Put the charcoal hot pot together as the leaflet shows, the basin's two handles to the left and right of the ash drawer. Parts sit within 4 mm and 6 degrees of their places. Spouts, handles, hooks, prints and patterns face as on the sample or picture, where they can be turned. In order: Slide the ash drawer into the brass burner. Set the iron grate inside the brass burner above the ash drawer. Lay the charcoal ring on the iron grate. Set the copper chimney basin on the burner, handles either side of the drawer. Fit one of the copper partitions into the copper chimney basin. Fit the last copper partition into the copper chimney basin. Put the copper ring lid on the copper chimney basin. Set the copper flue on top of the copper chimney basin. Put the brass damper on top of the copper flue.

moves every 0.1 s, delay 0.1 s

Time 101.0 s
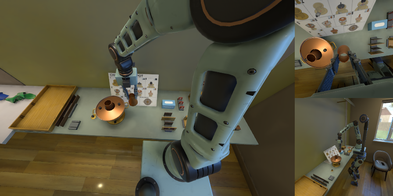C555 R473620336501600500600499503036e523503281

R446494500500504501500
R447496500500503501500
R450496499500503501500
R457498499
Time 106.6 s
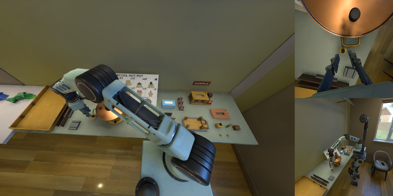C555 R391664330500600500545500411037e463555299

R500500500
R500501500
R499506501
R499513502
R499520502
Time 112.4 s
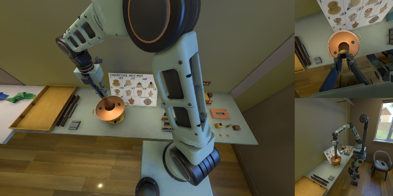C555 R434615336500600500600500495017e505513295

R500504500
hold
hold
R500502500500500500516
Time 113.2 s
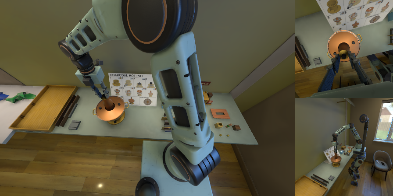C555 R434617336500600500600500495033e504514295

hold
R500495500
R500488500
R500480499
R501474499
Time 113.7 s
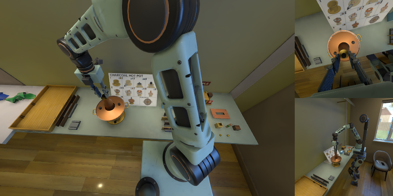C555 R434614336500600500600500495033e505513294

R506475496
R513480490
R522487482
R529492476
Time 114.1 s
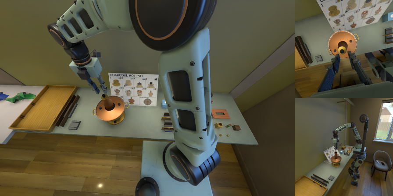C555 R436604333500600500600500495033e509509289

R530494476
R527495478
R521497483
R514498488
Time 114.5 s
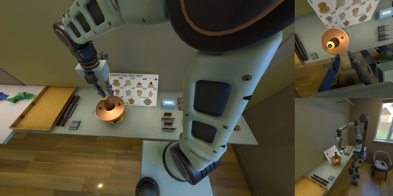C555 R449601323499600501600501495033e519503277

R508499494
hold
R501500500
R500500500
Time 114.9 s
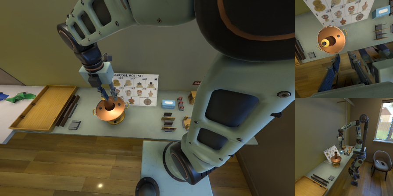C555 R453600320500600500600500495033e521501272

hold
hold
hold
hold
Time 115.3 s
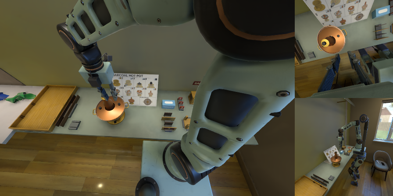C555 R453600320500600500600500495033e521501272

hold
hold
hold
hold
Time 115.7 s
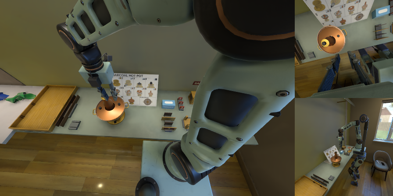C555 R453600320500600500600500495033e521501272

done
